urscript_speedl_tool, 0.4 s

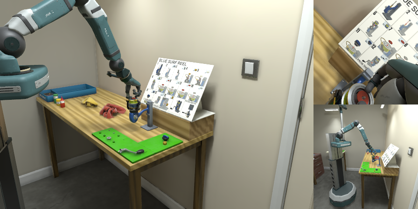R -129 389 1321, 0 100 0, 72 0 70, 10, tips 18 29 107, 18 63 108, 6 44 67. Base. Camera 1391, 0 30 95, 100 0 0

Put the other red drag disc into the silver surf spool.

speedl(in_tool([0.000, 0.000, 0.000, 0.00, 0.00, 0.00]), a=5)
rq_move(207)
set_thumb([-0.002, -0.015, 0.002])
set_index([-0.002, 0.022, 0.003])
set_middle([0.000, 0.001, 0.007])
set_base([0.000, 0.000, 0.000])
